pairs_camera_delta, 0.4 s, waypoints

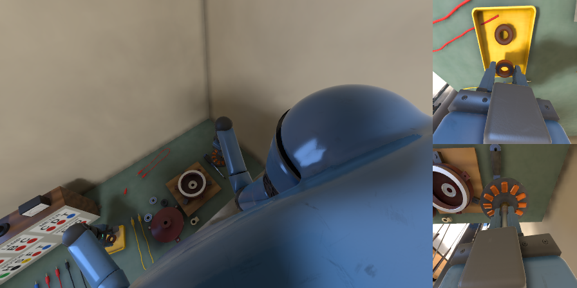R 30 44 885, 0 57 82, 65 -63 43, 16. L -503 451 769, 0 56 83, -13 -82 56, 39. Base. Camera 951, 0 -56 -83

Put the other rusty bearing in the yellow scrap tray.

R: position x=+0 y=-2 z=-3 rotation rx=+0.3 ry=+0.1 rz=+0.0 grip=-8 | L: position x=+38 y=-10 z=+19 rotation rx=-0.2 ry=-5.5 rz=-8.0 grip=-9 | base forward=+0 left=+0 turn_left=+0.0
